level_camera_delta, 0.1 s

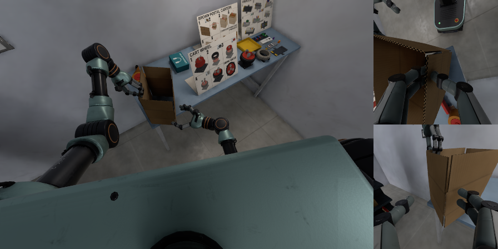R -46 608 344, -88 26 40, 41 0 91, 85, tips 0 -52 145, 12 51 147, -12 50 147. L -258 553 438, 39 92 -7, -92 37 -13, 0, tips 0 -2 141, 12 -16 145, -12 -16 146. Base. Camera 814, 0 90 43, 100 0 0

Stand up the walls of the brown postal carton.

R499500500500500500500t500499500i500500500m500501500 L498500500500500500500t500487492i500518492m500516493 B500500500
